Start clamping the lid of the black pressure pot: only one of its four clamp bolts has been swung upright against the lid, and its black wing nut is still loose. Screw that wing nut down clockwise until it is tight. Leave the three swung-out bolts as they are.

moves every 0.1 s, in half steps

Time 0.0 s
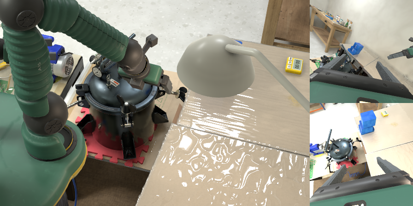C545 R500757530519585550594499465110e435648469 L422758574595519523528472408110e346670552

R500502498 L500502498
R494508511497492496500
R485518533490478490500
R475528555484460480500
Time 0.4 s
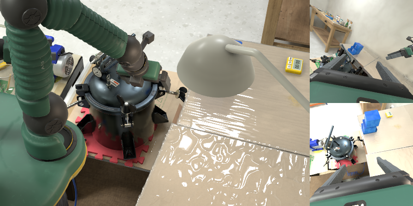C545 R498759535518586547597493476110e437648470 L422758573595519523528472408110e346670552

R468536571479444473500
R464542575477434472500
R466542573477430472500
R468542564477428472500
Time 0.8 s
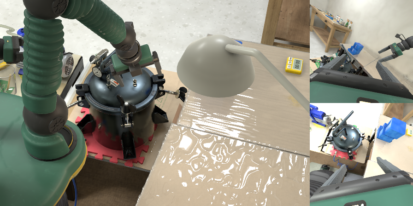C545 R491767551515591540593474526110e446650480 L422758574595519523528472408110e346670552

R471542556479426471500
R474540549481424473500
R475540543481424473500
R476540537481422475500
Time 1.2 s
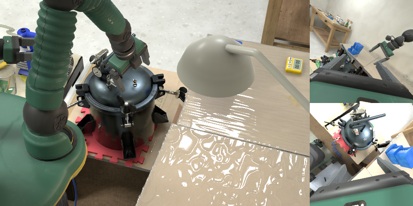C545 R486776561513594533558466574110e452653492 L422758574595519523528472408110e346670552

R479542532482422477500
R482542527482422479500
R482540523484420478500
R483538519484420478500
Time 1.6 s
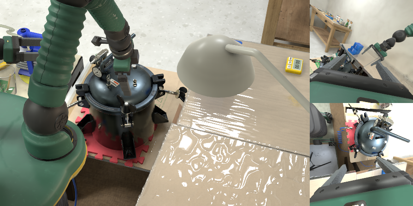C545 R482784567510596527500473596110e457658502 L422758574595519523528472408110e346670552

R484540515484420480500e524522530
R486540513485420482500e529524525
R488540510487420484500
R489540506487418484500
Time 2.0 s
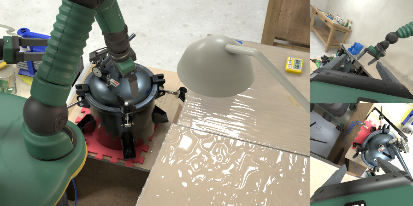C545 R479793570508597521443487581110e462664509 L422758574595519523528472408110e346670552

R488540502487418484500
R490538502489422486500
R492534499490430490500
R493528497492442491500
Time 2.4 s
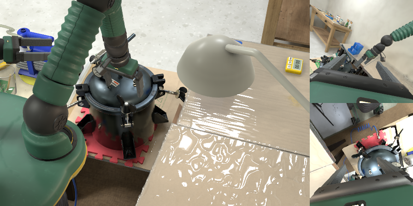C545 R477800571507598517408499539110e467669514 L422758574595519523528472408110e346670552

R495522497495456493500
R495514497497474496500
R498506498498490498500
R500502498
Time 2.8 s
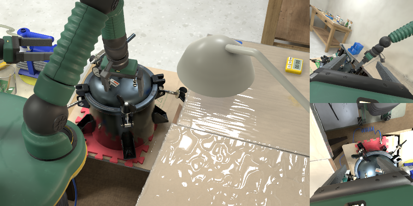C545 R477802571507599516403503523110e469672515 L422758574595519523528472408110e346670552

hold
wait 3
R499502496
hold
hold
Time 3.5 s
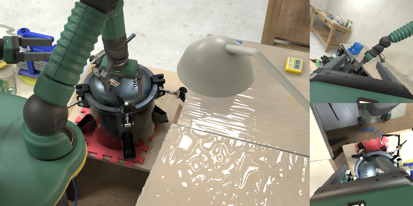C545 R477802570507599516403503523110e469672515 L422758574595519523528472408110e346670552

R500506498500500500465
R500520502494500503500
R501536508487498506500
R504548511483498507500
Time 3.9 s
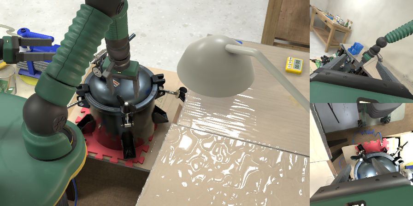C545 R477807572504599510403501522075e472676518 L422758573595519523528472408110e346670552

R506554511483498507500
R503556508487500504500
R500554502490500504500e521550525
R498548500
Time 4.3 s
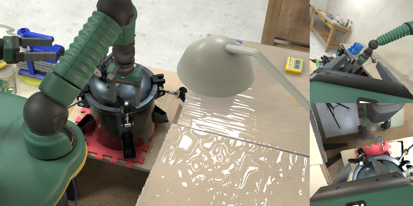C545 R478819573500600500402500522075e477688525 L422758574595519523528472408110e346670552

R500540500500508500490
R500524500500548500500
R500508498500594500500
R500500498500616500500
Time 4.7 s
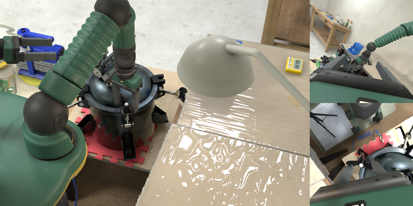C545 R478823573499600500416500554065e475691528 L422758574595519523528472408110e346670552

R498498498502620500500
R498500498500620498500
R498500498500620500500e466492512
R500500500500620500500
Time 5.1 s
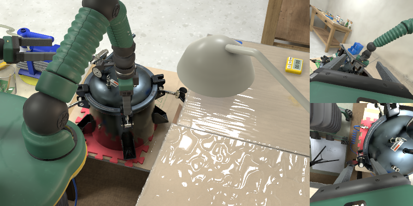C545 R478823573500600500499500600065e468690532 L422758574595519523528472408110e346670552

R500500498500620500500
R498502498500620500500
R500502498500620500500
R500502500500620500500e467498510
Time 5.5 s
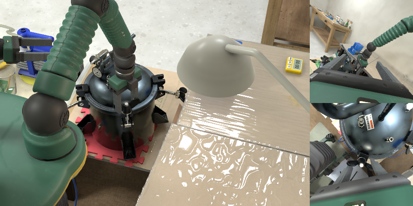C545 R478823573499600500576500565065e460690535 L422758574595519523528472408110e346670552

R500502500500620498500
R500500498500620498500
R500500498500616500500
R500500498500598500500
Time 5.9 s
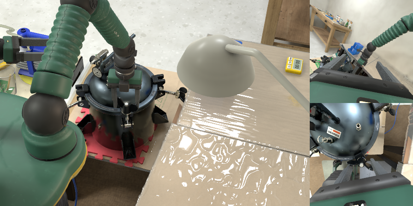C545 R478822573500600500600500494065e453690538 L422758574595519523528472408110e346670552

R500502498500574500500
R500502498500540500500
R500502498500514500500
hold
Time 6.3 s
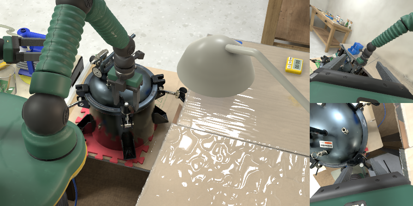C545 R478822573500600500591500459065e449691539 L422758574595519523528472408110e346670552

hold
hold
R500502498500450500540
R500502498500400500540
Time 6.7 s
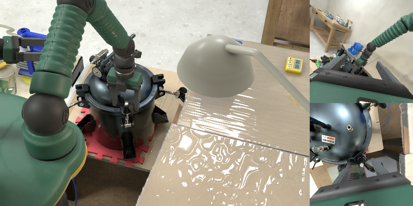C545 R478823573500600500596500472071e450691538 L422758574595519523528472408110e346670552

R502500498502380500540
R502500498502378500500
R500500498500378500500
R500502500500380500500
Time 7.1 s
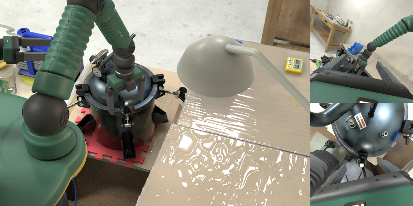C545 R478822573500600500575500566110e457690536 L422758574595519523528472408110e346670552

R500502500500380500500e540496485
R500502498500380500500
R502502498500380500500
R500502498500380500500
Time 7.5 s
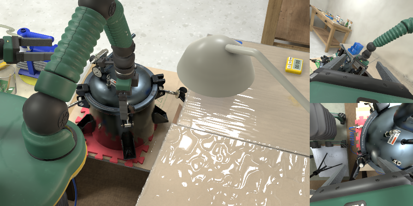C545 R478823573500600500497500600110e465690533 L422758574595519523528472408110e346670552

R500500498500380500500
R500500498500380500500
R500502498500380500500
R500502498500384500500e541506479
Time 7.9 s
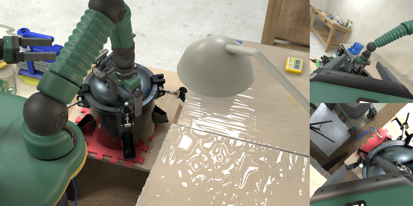C545 R478823573500600500421500561110e472690530 L422758574595519523528472408110e346670552

R500502498500408500500
R502502498500438500460
R500502498500466500460
R500500500500484500460
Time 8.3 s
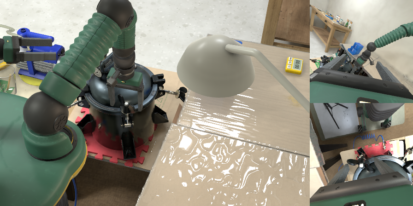C545 R478823573500600500403500524083e477692527 L422758574595519523528472408110e346670552

R498500500500504500500
R500502498500526500500
R500502498500566500500
R500502498500600500500
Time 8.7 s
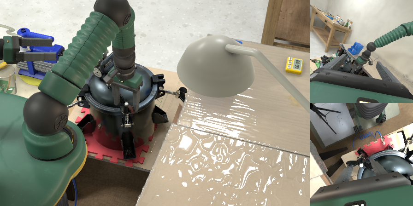C545 R478823573500600500415500553065e475691528 L422758574595519523528472408110e346670552

R498500498500614500500
R498500498500616500500
R498502498500618500500
R500502498500618500500
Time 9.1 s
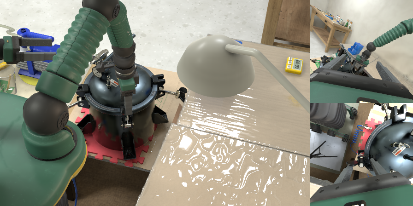C545 R478823573500600500485500599065e468690532 L422758574595519523528472408110e346670552

R500500498502618500500e471494509
R500500500502616500500
R500500498500616500500
R500500498500618500500
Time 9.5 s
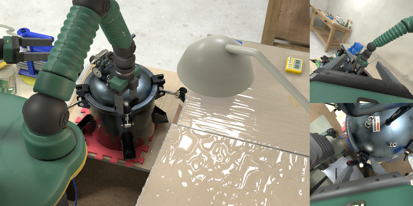C545 R478823573500600500565500576065e461689534 L422758573595519523528472408110e346670552

R498502498500618500500
R500502498500616500500
R500502498500616500500e466502512
R500502500500614500500
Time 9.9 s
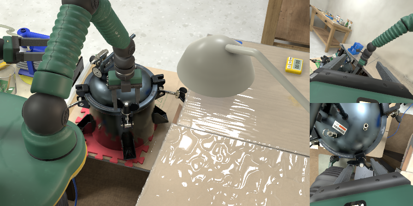C545 R478823573500600500600500501065e454690537 L422758574595519523528472408110e346670552

R500502500500594500500
R500502498500566500500
R500500498500534498500
R500500498500512498500
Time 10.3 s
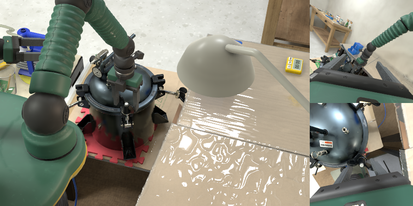C545 R478823573500600500592500461065e449691539 L422758574595519523528472408110e346670552

hold
hold
R499502496500450500540
R500502498500400500540
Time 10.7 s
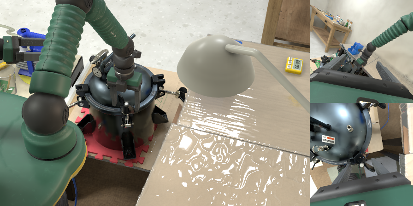C545 R478823573500600500598500482080e449691539 L422758574595519523528472408110e346670552

R502502498500380500537e542490485
R502502498500378500500
R500500498500378500500
R500500500500380500500
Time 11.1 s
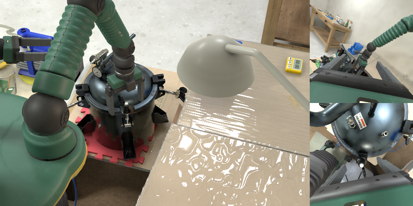C545 R478823573500600500582500557110e457690536 L422758574595519523528472408110e346670552

R500500500500380500500
R500502498500380500500
R500502498500380500500
R500502498500380500500e544502482
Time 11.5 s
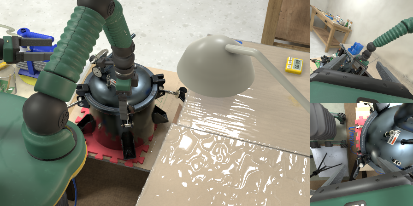C545 R478823573500600500497500600110e464689533 L422758574595519523528472408110e346670552

R500502498500378500500
R502502498500378500500
R500500498500380500500
R500500500500386500500
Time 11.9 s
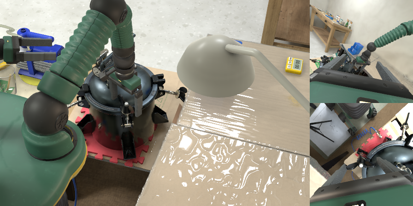C545 R478823573500600501420500560110e473690529 L422758574595519523528472408110e346670552

R500502498500410500500
R500502498500438500460
R500502498500464500460
R500502498500484500460
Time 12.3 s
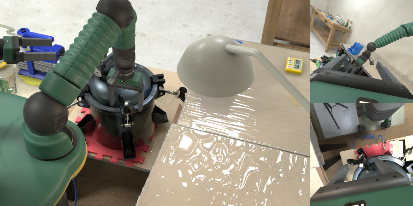C545 R478823573500600501403500523086e477692528 L422758574595519523528472408110e346670552

R500502498500506500472
R498502498500528500500
R498500500500564500500
R500500498500598500500
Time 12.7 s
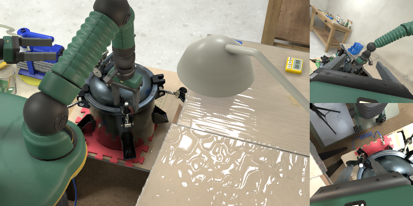C545 R478823573500600500410500544065e475691529 L422758574595519523528472408110e346670552

R500500498500614500500e471490511
R500502498500618500500
R498502498500618500500
R498500498500618500500
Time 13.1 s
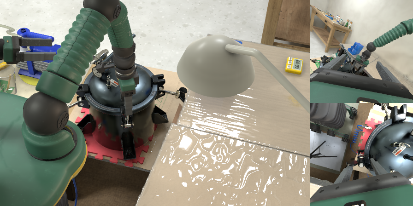C545 R478823573500600500474500597065e468690532 L422758573595519523528472408110e346670552

R500500498500618500500
R500500500500616500500
R500502500500616500500
R500502498500618500500
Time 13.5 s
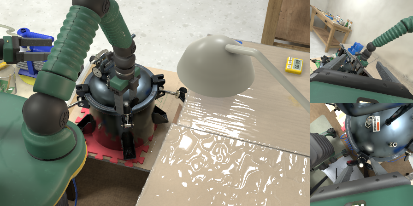C545 R478823573499600500565500576065e461690535 L422758573595519523528472408110e346670552

R500502498500618500500e467498510
R500500498500616498500
R500500498500616498500
R498500498500614500500
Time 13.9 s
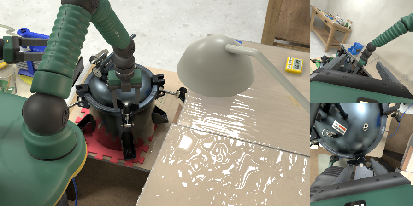C545 R478823573500600500599500511065e453690538 L422758574595519523528472408110e346670552

R500502498502592500500
R500502498500566500500
R500502498500536500500
hold
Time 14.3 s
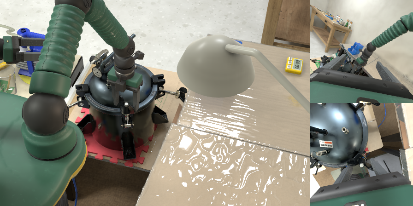C545 R478823573500600500592500460065e449691539 L422758574595519523528472408110e346670552

hold
R500502498500450500540e519492493
R500502498500400500540
R502500498500380500535
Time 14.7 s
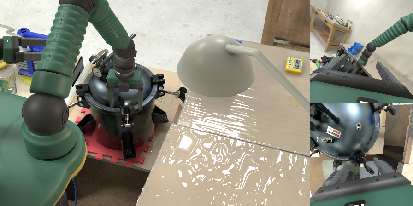C545 R478823573500600500600500505097e452691538 L422758574595519523528472408110e346670552

R502502498500378500500
R500502498500378500500
R500500500502378500500e540492483
R500500500502380500500
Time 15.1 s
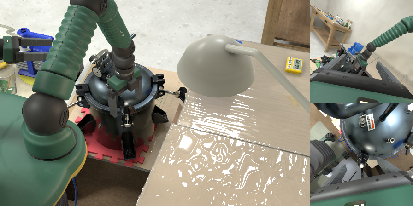C545 R478823573500600501559499581110e459690535 L422758574595519523528472408110e346670552

R502500498500380500500
R500502498500380500500
R500502498500380500500
R500502498500380500500
